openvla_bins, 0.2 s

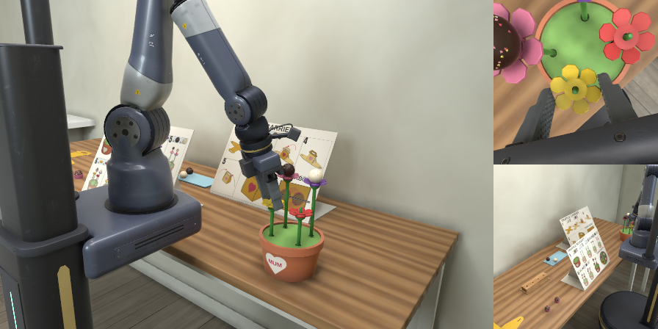R 56 79 843, 26 89 36, 37 26 -89, 50. Base. Camera 475, 2 -96 -27

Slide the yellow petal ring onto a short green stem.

127 130 128 128 128 128 103 128 128 128
